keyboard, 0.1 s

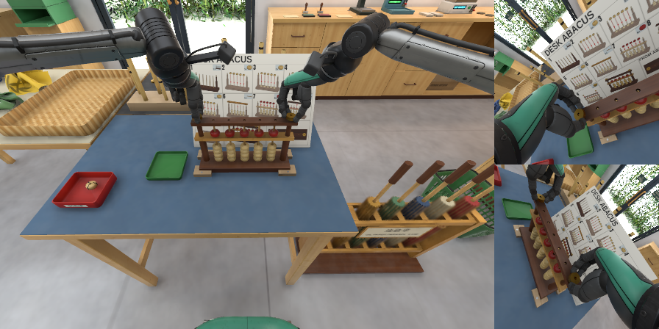R 117 285 439, 0 100 -1, -63 1 78, 18, tips 15 30 124, 24 63 125, 5 64 125, -10 41 60, -21 40 54. L -133 284 439, -1 100 -1, 14 -1 -99, 18, tips 16 -29 124, 24 -62 125, 6 -63 125, -10 -40 61, -21 -40 55. Base. Camera 475, 0 74 68, 100 0 0

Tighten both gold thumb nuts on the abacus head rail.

R> e11 x15 ring 0 0 -1 little 0 1 -1 L> r1 e11 x15 ring 0 0 -1
